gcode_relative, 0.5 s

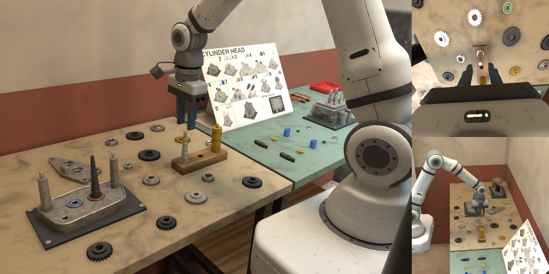R 525 115 144, 0 0 -100, 100 7 0, 36. Base. Camera -183 575 496, 73 -54 -42, -58 -81 6

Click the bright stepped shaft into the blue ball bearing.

G91 G1 X0.3 Y0.0 Z-8.3
